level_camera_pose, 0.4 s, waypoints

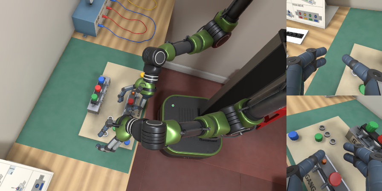R 12 787 322, -67 62 -41, -66 -24 71, 35, tips 0 -27 145, 12 26 146, -12 25 146. L -72 747 157, -71 66 -24, -12 22 97, 30, tips 0 24 146, 12 -23 146, -12 -23 147. Camera 880, 10 90 42, 99 -11 0
R503697330433562459434476571035t500500500i500500500m500500500 L482687289429566476488522597030t500500500i500500500m500500500

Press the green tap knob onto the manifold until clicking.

R497702311431562462437475574034 L473685271426564480491521597029t500500499m500499500
